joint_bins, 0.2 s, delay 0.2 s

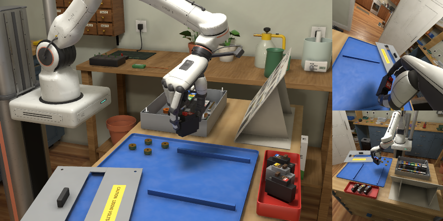R joints 5 35 81 -65 100 94, 637 -179 152, 1 -1 -100, -49 -87 1, 46, tips 21 20 176, 21 110 178, 9 64 89, -14 61 79, -31 59 72. Torso joints 578. Base. Camera 951 -1203 599, -32 87 -36, 94 34 -2

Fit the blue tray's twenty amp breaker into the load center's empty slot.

118 129 127 134 152 149 58 128 128 128 128 128 128 128 128 128 128 128 128 128 128 128 128 128 128 128
